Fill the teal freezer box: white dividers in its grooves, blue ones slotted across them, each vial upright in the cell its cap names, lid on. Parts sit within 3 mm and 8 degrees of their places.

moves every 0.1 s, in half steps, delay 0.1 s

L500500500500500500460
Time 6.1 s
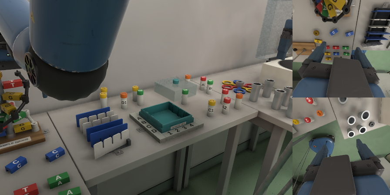C525 R632553458500600500591500540094e615518383 L423565380500600500591500541094e475523322

R486510493 L510504485500514500460
R462524478 L525512467500536500460
R439538468 L541520448500550500500
R427548462 L550526435500554500460
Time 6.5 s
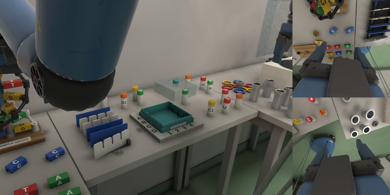C525 R626557455500600500591500540094e613520381 L427567376500600500597500524084e477525319

R420552457 L553528430500552500461
R419554456 L554528428498552499500
R420554457 L555528431498554499500
R419554459 L555530431500554500500
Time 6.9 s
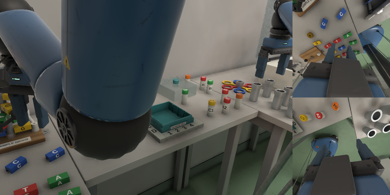C525 R609568446500600500591500540094e605526369 L438573361500600500599500483038e489531305

R419552459 L555530431500554500500
R420554457 L555528431498554499500
R431548462 L553528430499552502500
R444536471 L553528430499552502500
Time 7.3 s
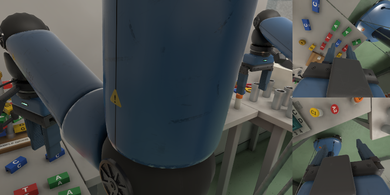C525 R591580437501600500591500540094e600530359 L450579346500600500584500445038e503534290

R464524482 L548524438500550500500
R484516491 L537520453498542499500
R497510498 L525516471498528499500
L512512486500514500500
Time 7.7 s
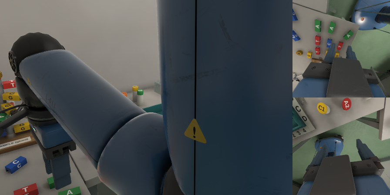C525 R585585433500600500591500540094e599531355 L460584333499600499561500420038e515533278

L503508495500506500500
hold
hold
hold
hold
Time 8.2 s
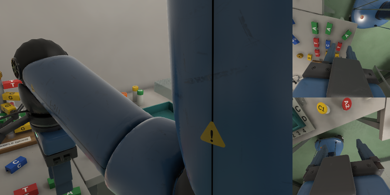C525 R585586433500600500591500540094e599531355 L461586332499600499557500418038e517532276

B503497501
L500500500 B508493504
B515487506
B520483508
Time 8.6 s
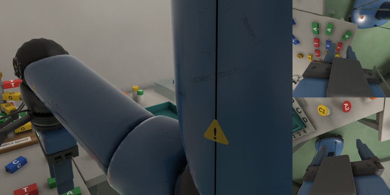C525 R585585435500600500591500541094e599531357 L461585334499600500558500418038e518532278

B525478510
B529475512
B532472514
B535470515
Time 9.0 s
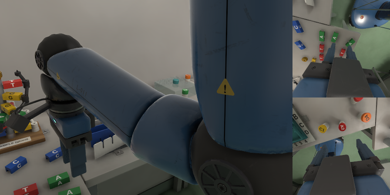C525 R585586452500600500590500544094e601531371 L464586346499600499560500420038e522532290

B537468516
B538467516
B539467516
B539467516
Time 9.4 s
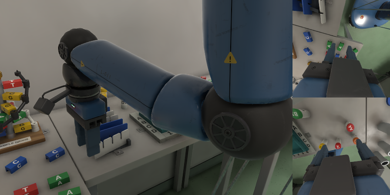C525 R583586473500600500588500548094e604531393 L468586362499600499564500423038e529532308

B538468516
B535469516
B532471514
B529475512
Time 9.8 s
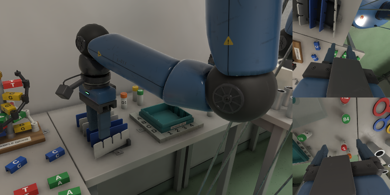C525 R580586495500600500585500553094e605531416 L471586378499600499568500427038e534532327

B525479511
B521482509
B516486507
B510491504
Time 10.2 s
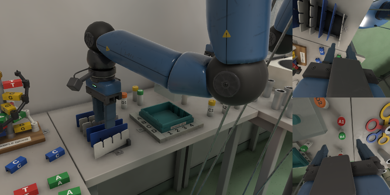C525 R578586509500600500583500555094e605531432 L472586389499600499570500429038e537532341

hold
hold
hold
hold
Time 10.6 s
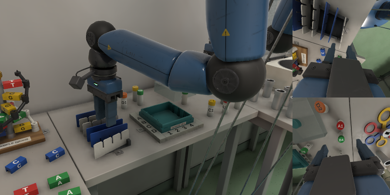C525 R578586511500600500583500556094e605531436 L473586390499600499570500429038e538532344

hold
R499502504
hold
hold
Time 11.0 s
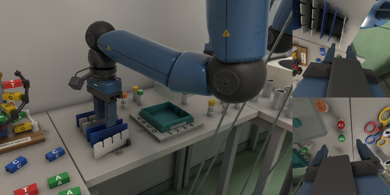C525 R578586511500600500583500556094e605531435 L473586390499600499570500429038e538532344

hold
hold
L501538503
L499572509
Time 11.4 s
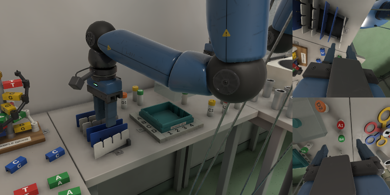C525 R578585510500600500583500556094e605531436 L472586390499600500570500429038e538532344

L499558509
L498526506
L501508503
hold
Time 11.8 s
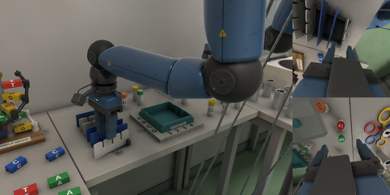C525 R578586511500600500583500556094e605531436 L472597392500600499570500429038e537533344

L501500498
hold
hold
hold
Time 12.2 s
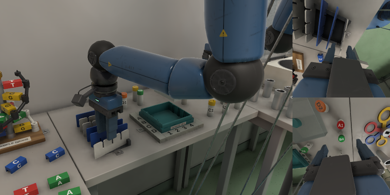C525 R578586511500600500583500556094e605531436 L473597391499600499570500429038e537532344

L501504496
L503508492
L503516495
L501522498
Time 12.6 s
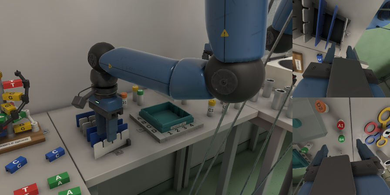C525 R578586511500600500583500556094e605531436 L473599390500600499570500429038e537532344

L500522500
L500518500
hold
hold
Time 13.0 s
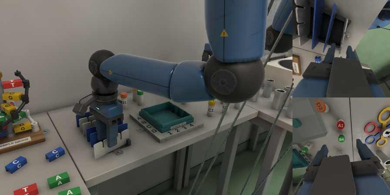C525 R578586511500600500583500556094e605531436 L473603390500600499570500429038e537532344

hold
L500500500
L500500500500500500462
hold
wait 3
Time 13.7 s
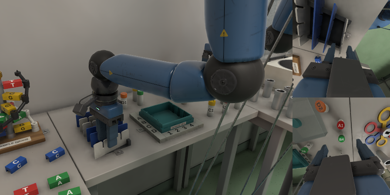C525 R578586511500600500583500556094e605531436 L473603390500600499570500429038e537532344

hold
hold
hold
hold
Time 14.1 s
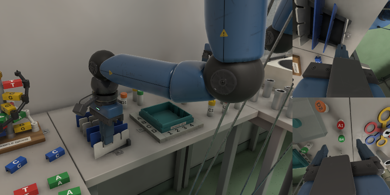C525 R578586511500600500583500556094e605531436 L473603390499600499570500429002e537532344

hold
L500470500
L502438501
L502412501
L510408507503502499500
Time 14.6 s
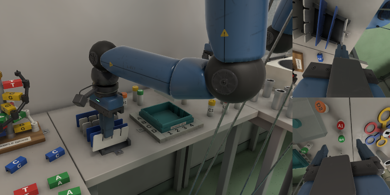C525 R578586511500600500583500556094e605531436 L473595391499600499570500429002e538532344

L538436529501506498500
L571466556499510497500
L589484571500510500500
L596492576501510498500
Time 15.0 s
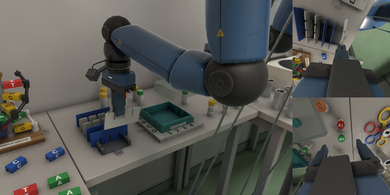C525 R578586510500600500583500556094e605531436 L483583399499600499567500426002e537532340

L598496577501510498500
L596500579501510498500
L598508577502512497500
L594516575502512497500
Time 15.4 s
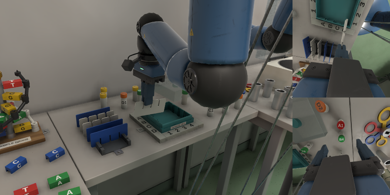C525 R578586511500600500583500556094e605531436 L504582416498600500561501421002e528533339

L581528566501510498500
L564536551499508497500
L540530530
L519518515501502498500
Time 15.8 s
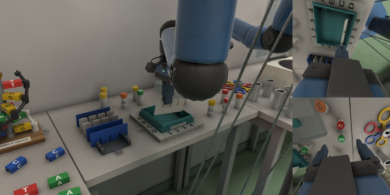C525 R578586511500600500583500556094e605531436 L520589429500600499555500417002e523534348

L507510505
L503506499
L501504498
L500502500
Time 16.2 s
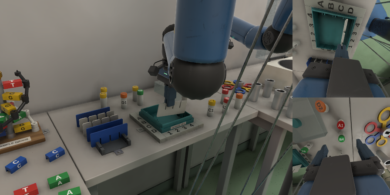C525 R578586511500600500583500556094e605531436 L521591430500600500555500416002e523534350

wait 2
L500500500
hold
L500500500501500498500
L499502504508500488500
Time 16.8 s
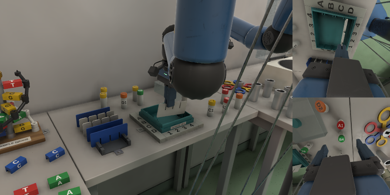C525 R578586511500600500583500556094e605531436 L521591430500600500555500416002e523534350

L500502507514498480500
L499504504510498485500
L499508502
L500516500
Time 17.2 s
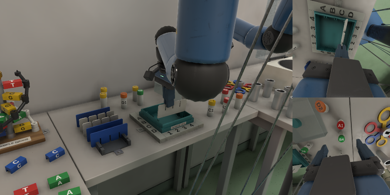C525 R578586511500600500583500556094e605531436 L521592431510599507556500417002e524534347

L500522500
L500530500
L500538500
L500536500
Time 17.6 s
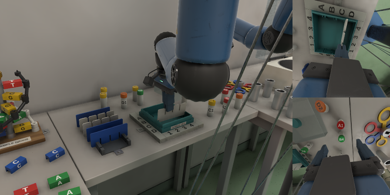C525 R578586511500600500583500556094e605531436 L521597431510599507556500417002e524534347

L500526500
L500514500
hold
hold
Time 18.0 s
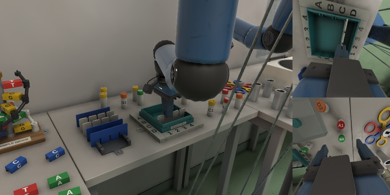C525 R578585510500600500583500556094e605531436 L521602431511599507555500417002e524534348

hold
L499500502500500500500
hold
hold
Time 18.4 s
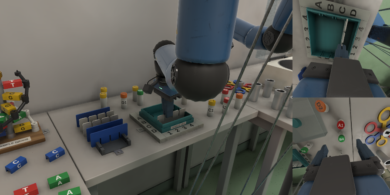C525 R578586511500600500583500556094e605531436 L521602431511599507555500417002e524534348

hold
L500500500
hold
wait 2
L500500500500500500516
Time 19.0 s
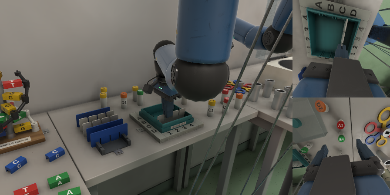C525 R578586511500600500583500556094e605531436 L521602431511599507555500417002e524534348

hold
hold
hold
hold
hold
